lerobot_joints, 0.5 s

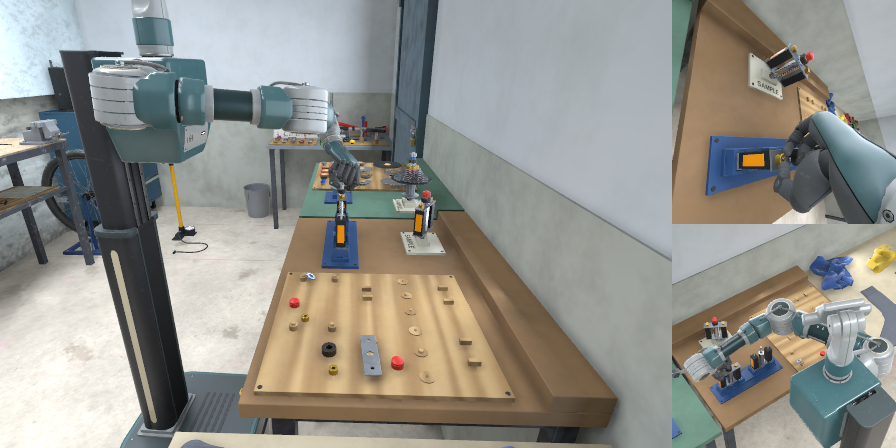R joints 85 -19 -101 72 67 -116 116, 444 176 108, -19 -29 -94, 83 -55 1, 1, tips 15 35 106, 18 57 108, 6 45 63, -10 43 56, -22 41 51. Torso joints 733. Base. Camera 498 -869 440, -6 92 -38, 100 7 1
{"j1.pos": 85.1, "j2.pos": -19.0, "j3.pos": -100.8, "j4.pos": 72.2, "j5.pos": 66.5, "j6.pos": -116.0, "j7.pos": 115.5, "grip.pos": 1, "thumb_x.pos": 15.5, "thumb_y.pos": 34.5, "thumb_z.pos": 106.4, "index_x.pos": 18.4, "index_y.pos": 56.9, "index_z.pos": 107.7, "middle_x.pos": 6.4, "middle_y.pos": 44.8, "middle_z.pos": 62.8, "ring_x.pos": -10.3, "ring_y.pos": 43.1, "ring_z.pos": 56.1, "little_x.pos": -21.9, "little_y.pos": 41.4, "little_z.pos": 51.2, "t1.pos": 733.0, "forward.pos": 0.0, "left.pos": 0.0, "turn_left.pos": 0.0}

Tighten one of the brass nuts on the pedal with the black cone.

{"j1.pos": 85.0, "j2.pos": -19.3, "j3.pos": -101.0, "j4.pos": 72.1, "j5.pos": 66.3, "j6.pos": -115.7, "j7.pos": 115.1, "grip.pos": 7, "thumb_x.pos": 15.9, "thumb_y.pos": 30.0, "thumb_z.pos": 106.7, "index_x.pos": 18.3, "index_y.pos": 60.7, "index_z.pos": 107.4, "middle_x.pos": 6.4, "middle_y.pos": 44.8, "middle_z.pos": 62.8, "ring_x.pos": -10.7, "ring_y.pos": 42.7, "ring_z.pos": 55.6, "little_x.pos": -21.4, "little_y.pos": 41.1, "little_z.pos": 51.8, "t1.pos": 732.9, "forward.pos": 0.2, "left.pos": 0.1, "turn_left.pos": 0.0}
